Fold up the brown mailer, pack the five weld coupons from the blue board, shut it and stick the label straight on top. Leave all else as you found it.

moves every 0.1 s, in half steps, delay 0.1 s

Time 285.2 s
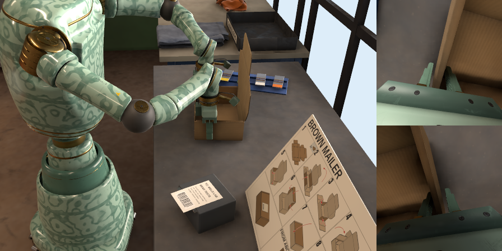C534 R522697523504600499497499400030e469645471 L521697585503600501497501400030e485626645

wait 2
R498492501 L498490501
R498450501 L500448500
R496404501 L497404500
R483386498500498500500e515440477 L481388502500504500500
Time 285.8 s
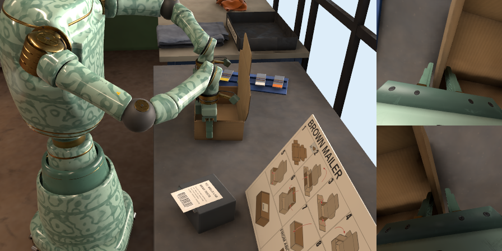C534 R522690523505600499497499400030e471639470 L521690585503600501497501400030e485620647

R465396492500490500503e506444469 L465398511500510500504
R446432469498470501500e486464447 L450436533501532502500
R430464446498448504504e466486430 L440472554503556503504
R422482432498436504500e453502423 L435492566503568503500
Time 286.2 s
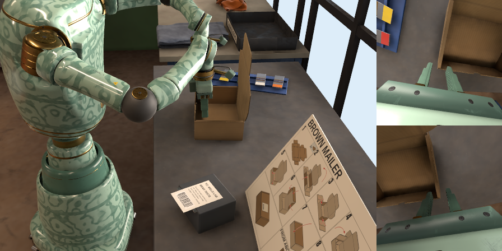C534 R515673520506600499507499400033e470632463 L515673588504600500486501401034e483612653

R420486431498432504503e445504423 L433496567503570503504
R420486431497432505500e439502428 L432496568501568504500
R421486428497432505504e434500432 L432498568501570504504
R421486428498432504500e429498434 L433496570503570503500
